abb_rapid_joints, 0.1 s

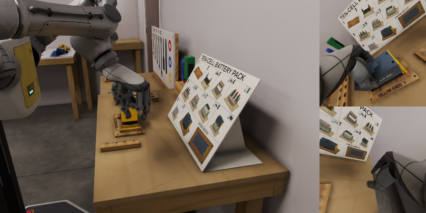R joints 115 101 -105 128 -107 76 -99, 482 -383 171, 0 0 -100, 87 -50 0, 14, tips 15 29 134, 16 72 135, 7 47 80, -11 44 71. L joints 122 26 -101 111 -103 69 -66, 483 -76 104, 1 3 -100, -100 0 -1, 54, tips 12 -13 134, 26 -84 135, 7 -84 135, -11 -47 60. Torso joints 639. Base. Camera 419 -1038 448, 18 91 -36, 98 -21 -2
T_ROB_R: MoveAbsJ [115.0,101.0,-105.1,128.0,-106.7,75.7,-98.8], vmax, fine, tool0;
T_ROB_R: g_MoveTo 14.3;
T_ROB_R: Set_thumb [15.0,29.1,134.0];
T_ROB_R: Set_index [16.1,72.4,135.0];
T_ROB_R: Set_middle [7.0,46.9,79.8];
T_ROB_R: Set_ring [-10.9,43.7,71.1];
T_ROB_L: MoveAbsJ [122.3,26.3,-101.0,110.8,-103.2,69.0,-66.4], vmax, fine, tool0;
T_ROB_L: g_MoveTo 54.4;
T_ROB_L: Set_thumb [12.4,-13.0,133.9];
T_ROB_L: Set_index [25.7,-83.6,135.3];
T_ROB_L: Set_middle [6.7,-83.6,135.4];
T_ROB_L: Set_ring [-10.7,-47.0,60.2];
Set_torso [639.3];
Set_base [0.0,0.0,0.0];

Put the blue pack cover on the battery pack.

T_ROB_R: MoveAbsJ [115.0,101.0,-105.1,128.1,-106.7,75.7,-98.8], vmax, fine, tool0;
T_ROB_R: g_MoveTo 14.1;
T_ROB_R: Set_thumb [14.6,28.7,133.7];
T_ROB_R: Set_index [15.9,72.6,134.4];
T_ROB_R: Set_middle [6.6,47.3,79.2];
T_ROB_R: Set_ring [-10.9,43.8,71.5];
T_ROB_L: MoveAbsJ [122.2,26.0,-101.0,111.2,-103.6,69.1,-65.6], vmax, fine, tool0;
T_ROB_L: g_MoveTo 39.2;
T_ROB_L: Set_thumb [12.4,-27.0,132.9];
T_ROB_L: Set_index [25.2,-77.7,134.5];
T_ROB_L: Set_middle [6.6,-77.2,134.4];
T_ROB_L: Set_ring [-10.7,-46.3,60.5];
Set_base [-0.2,0.0,0.0];
